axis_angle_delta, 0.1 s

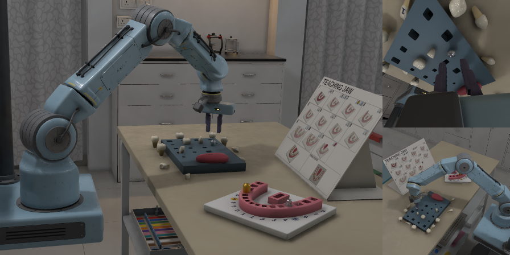R 575 300 85, 0 1 -100, 86 -51 0, 25. Base. Camera 41 -1372 494, 26 94 -23, 96 -26 3

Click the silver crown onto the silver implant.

position: 0.0 0.0 -1.3; rotation: -0.83 -0.55 0.00 0.5
base: 0.0 0.0 0.0
